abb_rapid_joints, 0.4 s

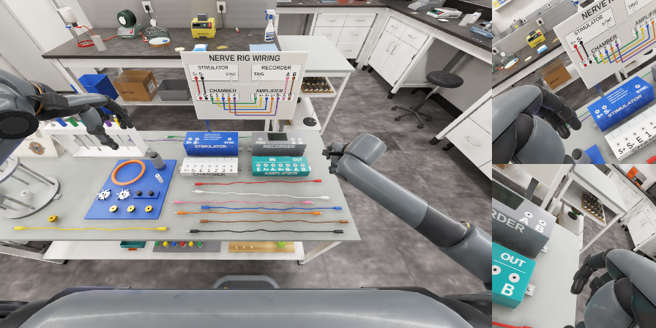R joints 6 63 -25 119 26 -68 61, 542 -333 133, 0 -1 -100, 96 -27 0, 24, tips 17 17 109, 26 70 109, 6 44 75, -13 41 67. L joints -8 71 29 139 73 -81 40, 461 325 368, 5 -15 -99, -100 2 -5, 56, tips 17 -5 124, 26 -77 125, 6 -77 125, -13 -40 67. Torso joints 716. Base. Head 0 52. Camera 125 0 663, 62 0 -79, 0 -100 0
T_ROB_R: MoveAbsJ [6.3,62.7,-25.1,118.9,25.7,-68.4,60.9], vmax, fine, tool0;
T_ROB_R: g_MoveTo 23.7;
T_ROB_R: Set_thumb [17.3,16.5,108.5];
T_ROB_R: Set_index [26.1,70.0,109.2];
T_ROB_R: Set_middle [5.6,43.6,75.3];
T_ROB_R: Set_ring [-13.1,40.5,67.1];
T_ROB_L: MoveAbsJ [-8.1,70.9,28.6,139.4,73.5,-81.1,39.9], vmax, fine, tool0;
T_ROB_L: g_MoveTo 55.5;
T_ROB_L: Set_thumb [17.1,-5.2,123.8];
T_ROB_L: Set_index [26.3,-77.3,124.9];
T_ROB_L: Set_middle [5.6,-77.1,124.6];
T_ROB_L: Set_ring [-13.1,-40.0,67.2];
Set_torso [715.5];
Set_base [0.0,0.0,0.0];
Set_head [0.0,51.9];

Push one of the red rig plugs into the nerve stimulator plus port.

T_ROB_R: MoveAbsJ [6.1,61.1,-26.9,116.7,23.7,-66.8,61.0], vmax, fine, tool0;
T_ROB_R: g_MoveTo 12.4;
T_ROB_R: Set_thumb [17.8,22.9,107.3];
T_ROB_R: Set_index [25.7,62.6,108.2];
T_ROB_R: Set_middle [5.6,43.6,74.3];
T_ROB_R: Set_ring [-13.0,41.1,67.0];
T_ROB_L: MoveAbsJ [5.7,77.8,3.6,139.4,64.3,-67.8,55.1], vmax, fine, tool0;
T_ROB_L: g_MoveTo 30.4;
T_ROB_L: Set_thumb [17.1,-22.8,123.7];
T_ROB_L: Set_index [25.6,-69.4,124.9];
T_ROB_L: Set_middle [5.6,-68.6,124.7];
T_ROB_L: Set_ring [-13.0,-40.0,67.1];
Set_torso [714.6];
Set_base [0.1,0.0,0.0];
